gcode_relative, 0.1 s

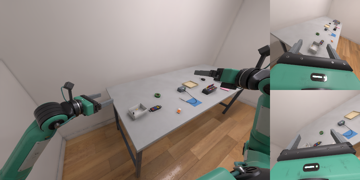R 413 -476 409, 95 -6 -29, -13 -97 -22, 110. L 536 9 292, 57 -78 -25, -80 -60 7, 89. Camera 138 -28 578, 80 -26 -54, -31 -95 0

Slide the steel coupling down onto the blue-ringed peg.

T2 G91 G1 X5.0 Y-12.4 Z-11.9 A2.1 B2.8 C2.2 S82.1
